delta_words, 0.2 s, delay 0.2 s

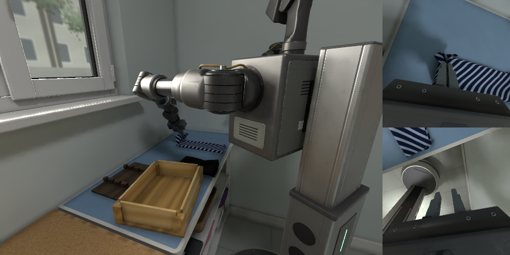R 317 273 1019, 12 99 -6, 46 0 89, 26. L -72 380 1109, 26 80 54, 94 -7 -35, 2. Base. Camera 456, -1 29 96, 100 2 0

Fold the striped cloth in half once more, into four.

R right 0 tipaway 0 L right 48 up 22 near 20 tipnear 1 ccw 1 tipleft 2 close 1 B500500500
